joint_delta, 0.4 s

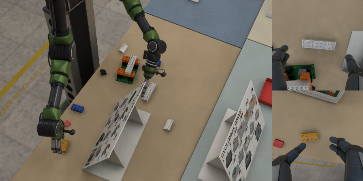R joints 61 6 69 0 -109 -1, 255 -532 84, 6 -9 -99, 50 -86 11, 63, tips 0 -40 145, 12 40 146, -12 40 146. L joints -26 -4 80 38 -57 110, 393 10 82, -1 1 -100, 18 -98 -1, 126, tips 0 83 141, 12 -82 142, -12 -82 142. Torso joints 822. Base. Camera 941 -926 1536, -32 48 -82, 81 58 2

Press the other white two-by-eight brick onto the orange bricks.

R506508487511500520501t500500500m500500500 L503522445520526468500t500499500i500499500m500500500 B500500500
